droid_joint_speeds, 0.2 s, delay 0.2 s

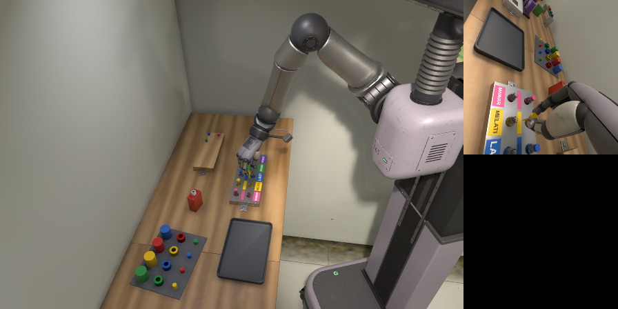R joints 137 2 -20 126 -66 42 27, 437 -198 83, 4 2 -100, 87 50 4, 1, tips 13 31 104, 13 50 105, 6 38 54, -8 35 49. Torso joints 817. Base. Camera 611 619 889, -11 -74 -66, -98 20 -6

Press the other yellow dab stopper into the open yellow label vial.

[-0.04, -0.01, 0.01, -0.01, 0.04, 0.00, -0.03, 1.00, 0.000, 0.000, 0.000, 0.000, 0.000, 0.000, 0.000, 0.000, 0.000, 0.000, 0.000, 0.000, 0.000, 0.000, 0.000, 0.00]
